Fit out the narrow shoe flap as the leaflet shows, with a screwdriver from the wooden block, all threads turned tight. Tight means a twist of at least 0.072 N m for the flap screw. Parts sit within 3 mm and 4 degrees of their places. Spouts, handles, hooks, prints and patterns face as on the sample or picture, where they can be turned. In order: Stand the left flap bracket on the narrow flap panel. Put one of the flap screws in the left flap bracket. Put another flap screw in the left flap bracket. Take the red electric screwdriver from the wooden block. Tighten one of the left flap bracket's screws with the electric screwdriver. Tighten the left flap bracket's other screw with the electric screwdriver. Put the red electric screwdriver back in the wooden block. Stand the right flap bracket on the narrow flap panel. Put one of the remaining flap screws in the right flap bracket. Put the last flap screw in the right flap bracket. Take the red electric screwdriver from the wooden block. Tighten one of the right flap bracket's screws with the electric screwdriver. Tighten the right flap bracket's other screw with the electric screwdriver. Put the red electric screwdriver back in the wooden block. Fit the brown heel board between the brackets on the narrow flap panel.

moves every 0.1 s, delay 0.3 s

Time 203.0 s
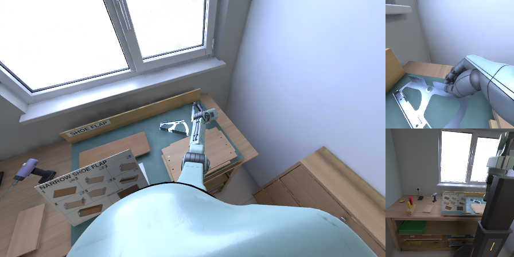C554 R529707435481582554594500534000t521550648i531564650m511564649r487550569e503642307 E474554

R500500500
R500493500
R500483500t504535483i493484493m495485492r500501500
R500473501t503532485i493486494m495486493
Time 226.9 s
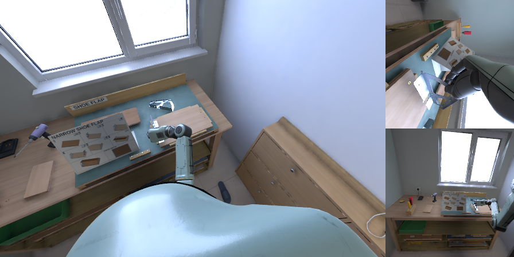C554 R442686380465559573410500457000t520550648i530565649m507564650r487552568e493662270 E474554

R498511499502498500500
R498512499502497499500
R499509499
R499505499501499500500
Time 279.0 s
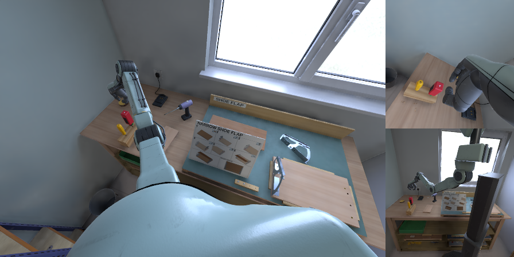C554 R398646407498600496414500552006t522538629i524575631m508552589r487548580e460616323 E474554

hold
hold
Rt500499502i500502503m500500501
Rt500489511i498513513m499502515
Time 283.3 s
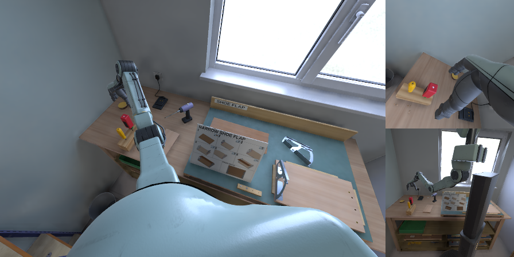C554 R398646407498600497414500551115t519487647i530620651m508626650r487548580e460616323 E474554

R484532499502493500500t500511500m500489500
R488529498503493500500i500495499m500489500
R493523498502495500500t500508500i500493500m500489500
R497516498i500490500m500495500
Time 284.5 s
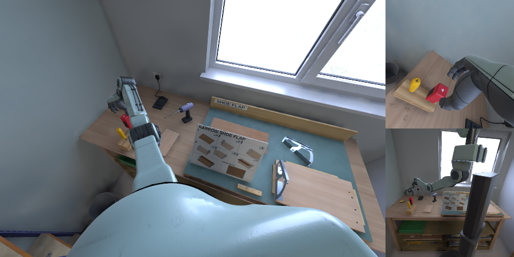C554 R389668407500600500407500537067t520515648i530601650m508601650r487548579e456614323 E474554

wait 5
R501509500t500504500i500497500m500497500
R502518500t500505500i500495500m500495500
R502523499t500505500
R501524499t500501500i501500500m501500500
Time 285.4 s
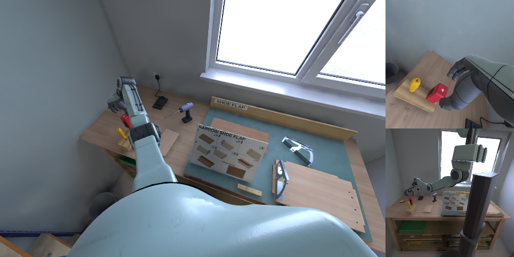C554 R389668407500600500407500537068t520513648i530600650m508600650r487548580e456614323 E474554

R501524500t500505500i500498500m500498500r500500499
R500523500t499500500m500499500r500499500
R500521500t500501500i500498500r500500499
R500519500t500505500i500496500m500496500r500500498
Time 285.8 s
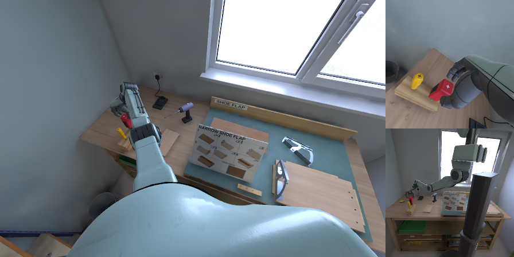C554 R390679406500600500407500537060t520517649i531596650m508596650r487548580e457614323 E474554

R500516501t500499500i500499500m500499500r500501500
R500513500t500499500r500500501
R500509500m500501500
R500505500e495474510
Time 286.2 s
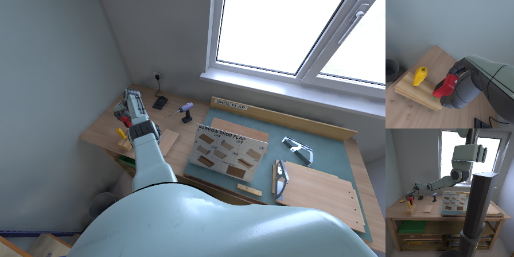C554 R390688406500600500407500537053t520521649i531593650m508593650r487548578e455609325 E474554

Re496480507
hold
hold
hold
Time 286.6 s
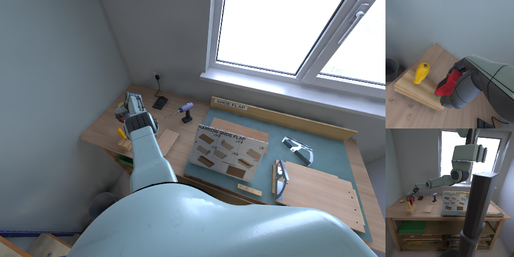C554 R390691406500600500407500537056t519519649i530593650m508594650r487548580e454601328 E474554

Rt500504500i500496500m500497500
Rt500505500i500495500m500495500
Rt500505500i500495500
Rt500504500i500495500m500495500
Rt500504500i500495500m500495500
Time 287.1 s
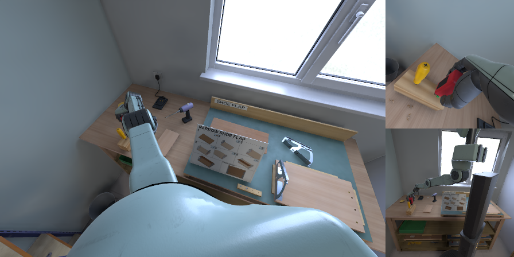C554 R390691406500600500407500537050t519521649i530590650m508591650r487548580e454601328 E474554

Ri500495500m500495500
Rt500504500i500495500m500495500
Rt500499500i500495500m500501500
Rt501514497i500494498m500495498r500500499
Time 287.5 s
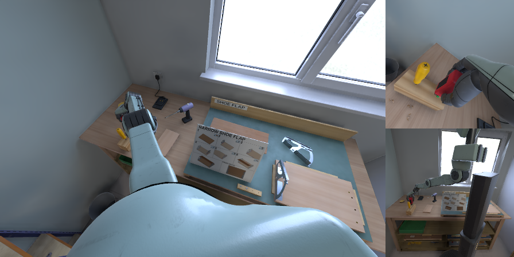C554 R390691406500600500407500537041t520525649i530584650m508585650r487548580e454601328 E474554

Rt502528492i499488496m499488495r500500496
Rt504540486i498483494m499482493
Rt504537488i498482495r500500496
Rt504537488i498481495m500482494r500500497
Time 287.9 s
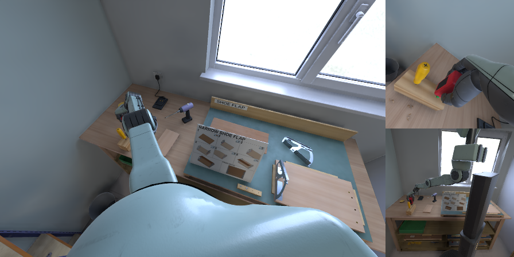C554 R390691406500600500407500537037t519527648i531582650m508584649r487548578e454601328 E474554

Rr500500497
Rm499482494r500501497
R500500500i497481494r500501497
hold
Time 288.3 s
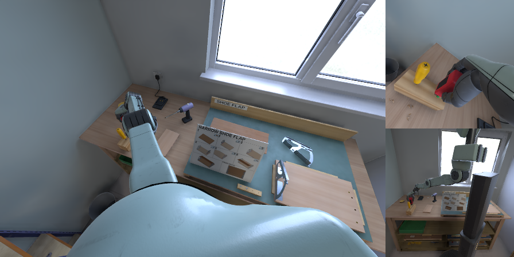C554 R390691406500600500407500537036t519528648i531582650m509584649r487548574e454601328 E474554

Rr500501497
hold
hold
R499498500r500501498e502512496
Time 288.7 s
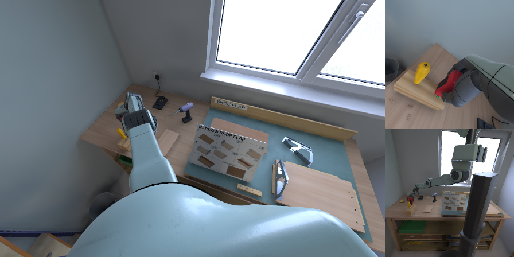C554 R390691406500600500407500537036t519528648i531582650m508583649r487550570e454601328 E474554

R500495500e504525492
R500490500
R500485500
R500482500
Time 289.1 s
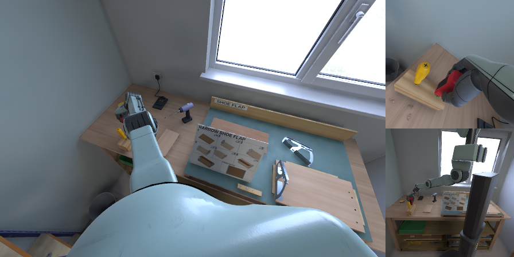C554 R390691406500600500407500537036t519528648i530582650m508583649r487551568e455606326 E474554

R500478500
R500475500
R500474500
R500473500
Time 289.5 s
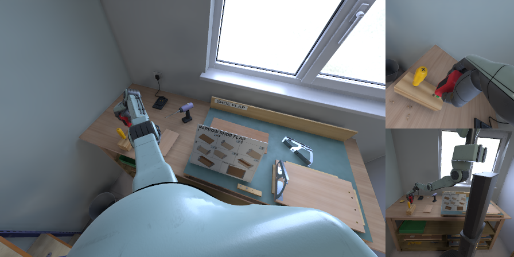C554 R390683406500600500407500537036t519528648i530582650m508583649r487551567e456613323 E474554

R500472499
R501472499
R503472500
R510469502498502501500
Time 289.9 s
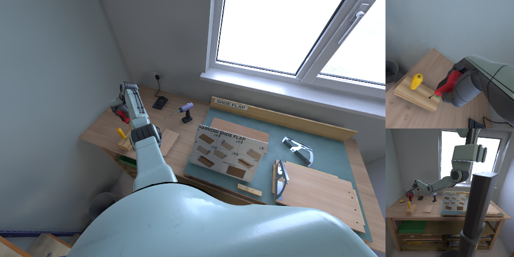C554 R390672406500600500407500537036t519528648i530582650m508583649r487551567e457615322 E474554

R519465504497505501500
R530465506497507501500
R540467507496507501500
R546471506496507501500
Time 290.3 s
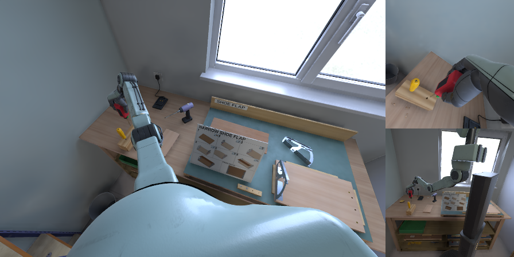C554 R394658407499600498408500540036t520528648i530582650m508583649r487551567e459615323 E474554

R548475506497507500500
R549479505497507500500
R550480505497507500500
R552483503497507499500
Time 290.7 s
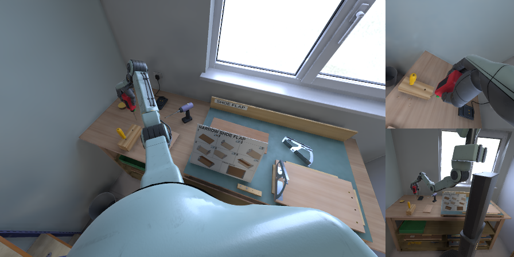C554 R413646409497600494414500550036t520528648i530582650m508583649r487551567e468618325 E474554

R552486502497507499500
R553489501498507499500
R553490501498507499500
R553493500498507499500
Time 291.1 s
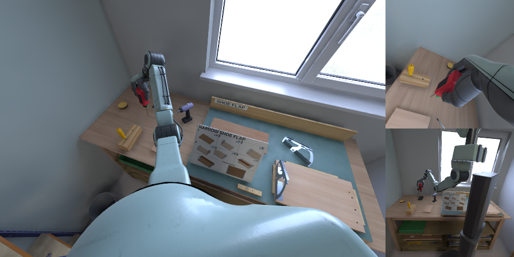C554 R435638411496600491420502559036t519528648i530582650m508583649r487551567e479619326 E474554

R554496499498508499500
R554500499499508499500
R553504499500508499500
R552508499500508499500
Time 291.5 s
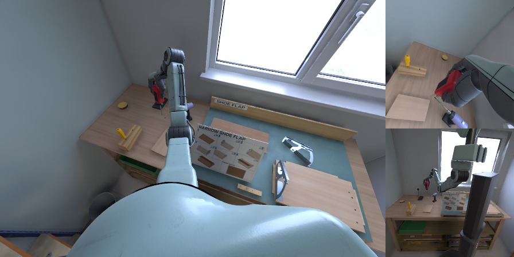C554 R459635411496599489427504568036t519528648i530582650m508583649r487551567e491622326 E474554

R551511499500508499500
R550514499501508499500
R549517499502508499500
R549520499502508499500
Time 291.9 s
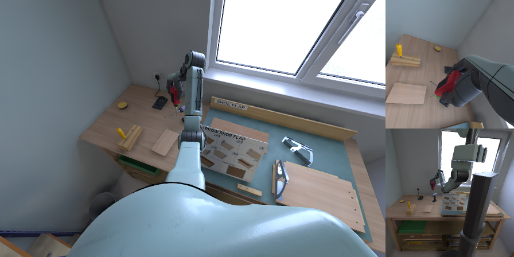C554 R483639410495599490436505577036t519528648i530582650m508583649r487551567e502626323 E474554

R548522499501508498500
R547523498502508498500
R546523497502508498500
R546523496502508498500
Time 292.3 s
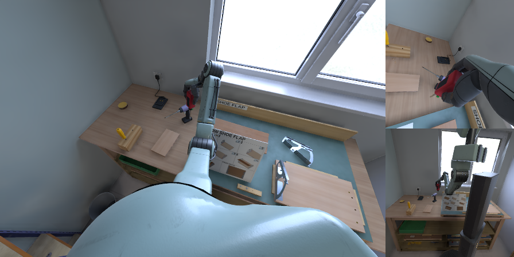C554 R505648410495600493447504585036t519528648i530582650m508583649r487551567e511631317 E474554

R545522496503508498500
R542520497503508498500
R537517497502507498500
R528513497502505498500
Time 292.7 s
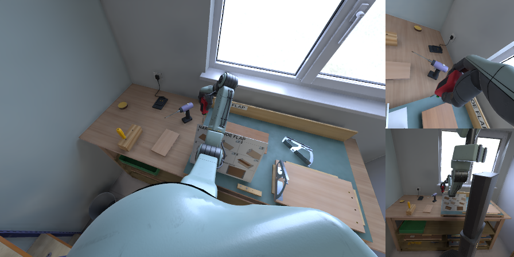C554 R525659409497600497458501591036t520528648i530582650m508583649r487551567e519636311 E474554

R518507498502503498500
R508502499501502499500
hold
hold
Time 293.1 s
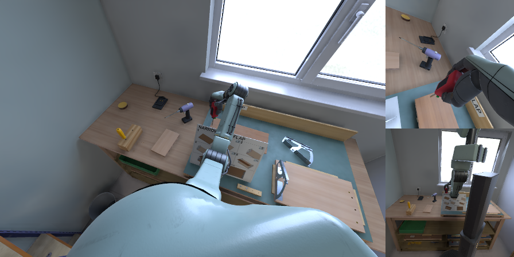C554 R539666408499600500465500594036t520528648i530582650m508583649r487551567e522638307 E474554

hold
R500499499
hold
R500499498
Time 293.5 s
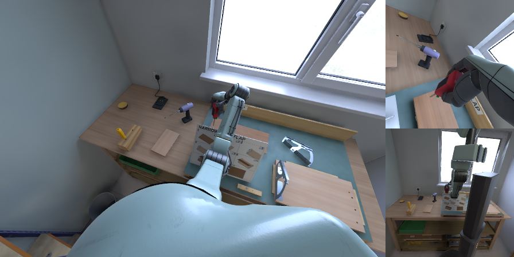C554 R539666408499600500466500594036t520528648i530582650m508583649r487551567e523638307 E474554

hold
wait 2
B497500500
B486500499
B472500499
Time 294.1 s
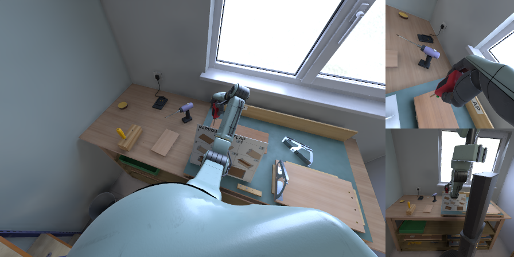C554 R539666407499600500466500594036t520528648i530582650m508583649r487551567e523638306 E474554

B463500500
B463500500
B471500500
B486500500
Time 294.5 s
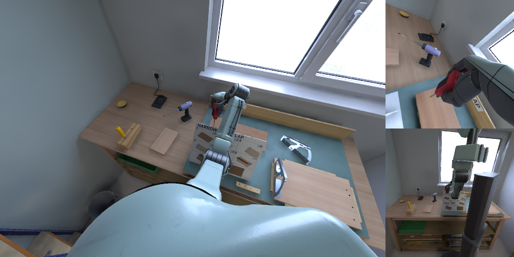C554 R540667407500600500466500594036t520528648i530582650m508583649r487551567e524638303 E474554

hold
hold
hold
hold
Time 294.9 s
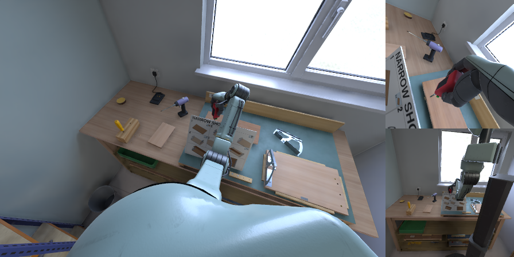C553 R539665408499600501466499594036t520528648i530582650m508583649r487551567e522638308 E474554

hold
hold
hold
hold
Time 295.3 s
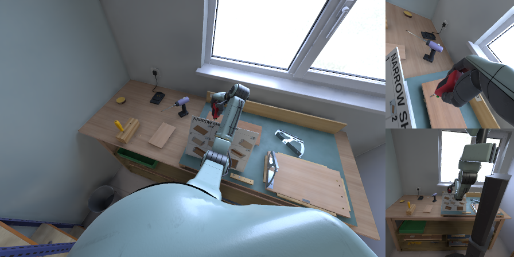C554 R539666407499600500466500594036t520528648i530582650m508583649r487551567e522638307 E474554

hold
R510496493500501500500
R520493488501503499500
R530492484501505499500
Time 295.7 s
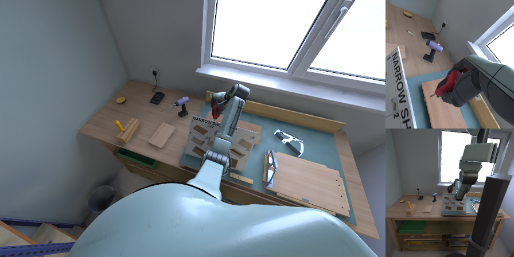C554 R539666407499600500466500594036t520528648i530582650m508583649r487551567e523638306 E474554

R536492481501506499500t503537487r500501500
R541490478501507498500
R543489475501508498500
R544489473500509498500
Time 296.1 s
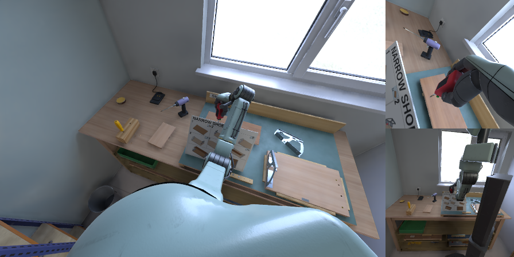C554 R549664402501600501471499596036t520528648i530582650m508583649r487551567e527640302 E474554

R543490472500508497500
R543489472501508497500
R542489472501508497500
R540488470501508497500
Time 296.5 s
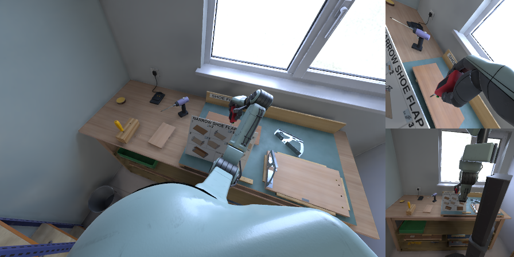C554 R569660391504600503483498599036t519528648i530582650m508583649r486552567e533641296 E474554

R539488469501508497500
R538488467501509497500
R537489466501509497500
R535489464501508497500
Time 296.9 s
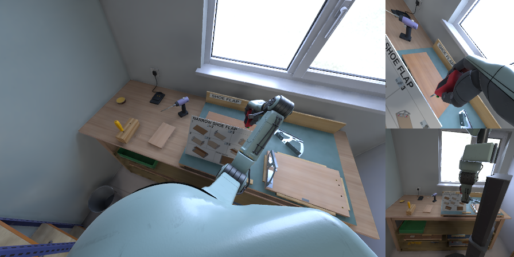C554 R587655378508600504496496600036t519528648i530582650m508583649r486552567e540642290 E474554

R533490462501508497500
R530492460500509497500
R528494457500509498500
R525497455500509499500
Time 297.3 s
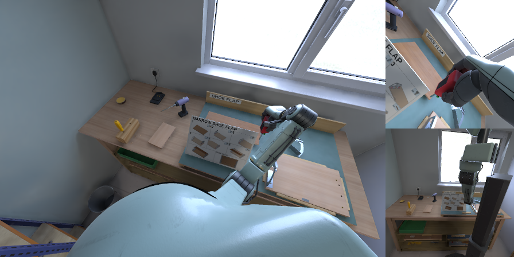C554 R604650362513599505509494599036t519528648i530582650m508583649r486552567e544643282 E474554

R521501453499509500500
R516504452499509501500
R511508451499509503500
R506513451498510504500
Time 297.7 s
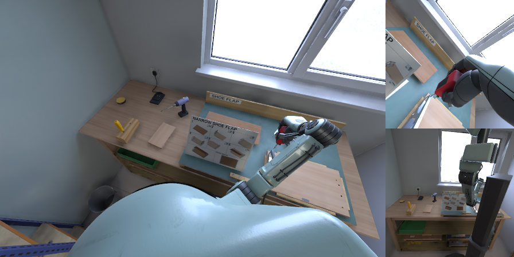C554 R616649343516599504522493597036t519528648i530582650m508583649r486552567e547646273 E474554

R502518453499511506500
R497524460500510507500
R493529468500510508500
R493528481500508507500
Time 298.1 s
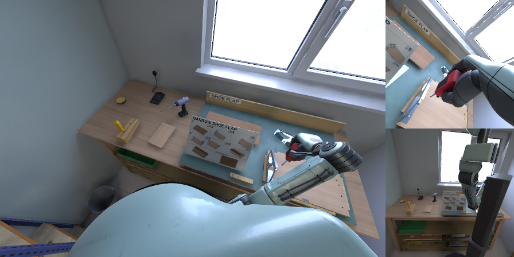C554 R620654321511599500537495593036t519528648i530582650m508583649r486552567e544651262 E474554

R494525493500505505500
R494520500500502503500
R495515502
R498508501
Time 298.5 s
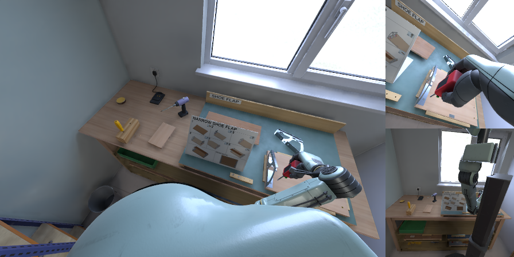C554 R618666309500600501549499587036t519528648i530582650m508583649r486552567e537656257 E474554

hold
hold
hold
hold
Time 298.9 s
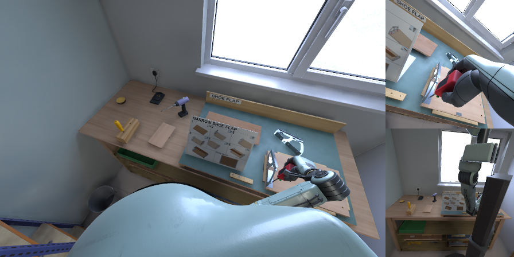C554 R616673309498600501550500587036t519528648i530582650m508583649r486552567e535657256 E474554

R499501500499500499500
R498503500
R499503500
R500502500500500499500
R500501500
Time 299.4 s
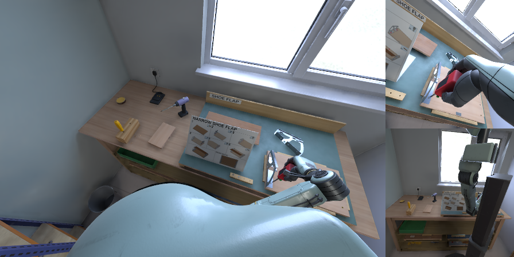C554 R616673309499600500550500587036t519528648i530582650m508583649r486552567e534657256 E474554

R499500500
hold
hold
hold
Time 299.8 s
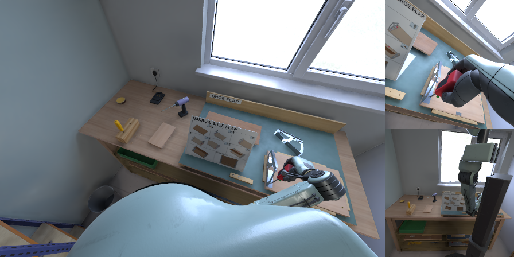C554 R616674309500600500550500587036t519528648i530582650m508583649r486552567e533657256 E474554

hold
hold
R499500500
R499501500
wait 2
R500499499
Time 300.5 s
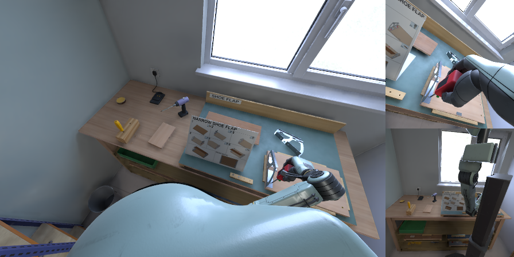C554 R616675309500600500550500587036t519528648i530582650m508583649r486552567e533657256 E474554

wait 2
R499501500
R499504500
R500505500
R500505500
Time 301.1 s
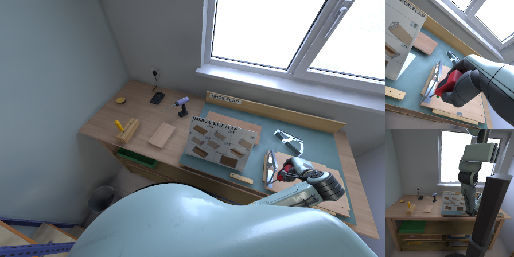C554 R616675309500600500550500587036t519528648i530582650m508583649r486552567e532658255 E474554

hold
hold
hold
R499504500
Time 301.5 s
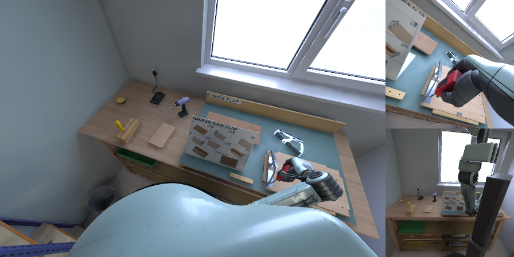C554 R616676310501600500550500586036t519528648i530582650m508583649r486552567e533658256 E474554

hold
hold
R500505500
hold
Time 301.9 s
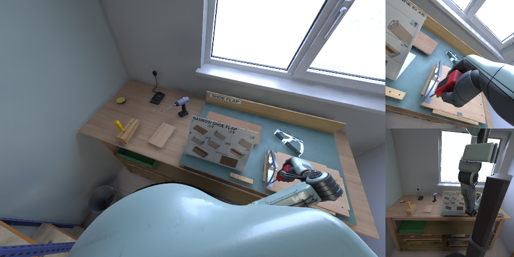C554 R616676310501600500550499587036t519528648i530582650m508583649r486552567e532658256 E474554

hold
hold
hold
hold
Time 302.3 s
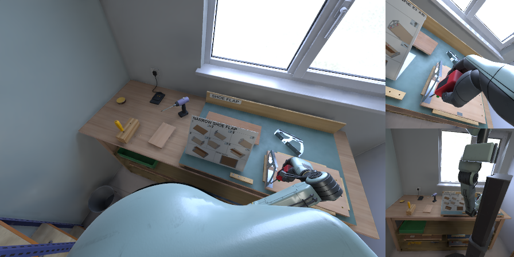C554 R616676310501600500550499587036t519528648i530582650m508583649r486552567e532658256 E474554

hold
hold
hold
hold
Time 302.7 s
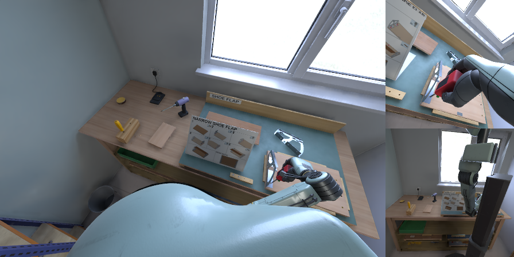C554 R616676310501600500550500587036t519528648i530582650m508583649r486552567e532658256 E474554

hold
R499505499
hold
hold
